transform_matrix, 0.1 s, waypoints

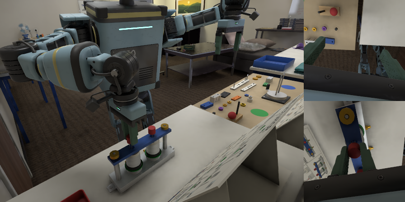R 516 -239 144, 0 1 -100, -99 -17 0, 23. L 394 299 312, 0 0 -100, 0 -100 0, 110. Base. Camera 900 -379 462, -78 44 -45, 51 86 -4
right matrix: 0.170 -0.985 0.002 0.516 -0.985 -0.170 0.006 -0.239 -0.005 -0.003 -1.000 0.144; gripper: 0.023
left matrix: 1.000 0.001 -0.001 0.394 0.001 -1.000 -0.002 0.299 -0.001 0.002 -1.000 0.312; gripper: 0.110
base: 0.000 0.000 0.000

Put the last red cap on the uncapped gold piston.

right matrix: 0.169 -0.986 -0.001 0.515 -0.986 -0.169 0.005 -0.239 -0.005 0.000 -1.000 0.130; gripper: 0.000
left matrix: 1.000 0.001 -0.001 0.395 0.001 -1.000 -0.001 0.297 -0.001 0.001 -1.000 0.313
base: 0.000 -0.001 0.000
